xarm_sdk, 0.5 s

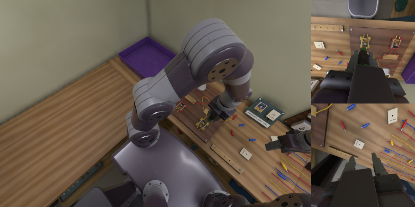R 422 -250 172, 1 0 -100, 59 -81 1, 52. L 361 24 161, 0 0 -100, 14 99 0, 30. Base. Camera -12 46 746, 34 34 -88, 71 -70 0
right.set_servo_cartesian([422.5, -250.0, 172.0, 179.5, -0.2, 35.9])
right.set_gripper_position(466)
left.set_servo_cartesian([361.1, 24.3, 161.5, -180.0, 0.2, 172.0])
left.set_gripper_position(272)
base.move(0.0, 0.0, 0.0)

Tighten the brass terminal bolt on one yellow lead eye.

right.set_servo_cartesian([422.2, -250.1, 172.2, 179.5, -0.2, 35.9])
left.set_servo_cartesian([359.9, 27.0, 166.6, -180.0, 0.0, 224.3])
left.set_gripper_position(187)
